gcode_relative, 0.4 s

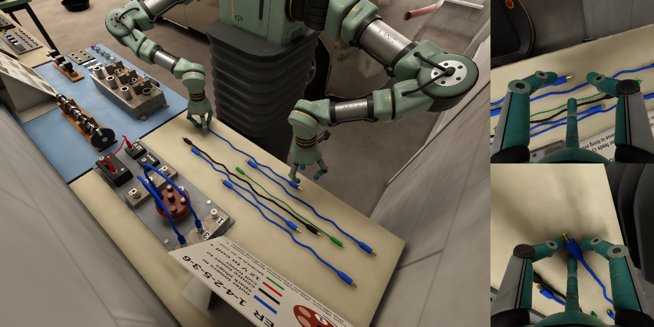R 302 -73 834, -1 0 -100, -52 85 0, 32, tips 0 -24 146, 21 12 146, -21 12 146. L 269 409 903, -6 21 -98, -29 93 22, 52, tips 0 34 147, 29 -17 147, -29 -17 147. Base. Camera 733 536 1535, -46 -39 -80, -66 75 2

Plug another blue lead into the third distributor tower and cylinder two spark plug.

T1 G91 G1 X-0.3 Y-0.1 Z-0.5 A0.0 B0.0 C0.0 S25.1
T1 M100 (thumb) 0.0 4.5 -0.4
T1 M100 (index) -3.1 -2.1 -0.1
T1 M100 (middle) 3.1 -2.1 0.0
T2 G91 G1 X0.0 Y0.0 Z0.0 A0.0 B0.0 C0.0 S51.5
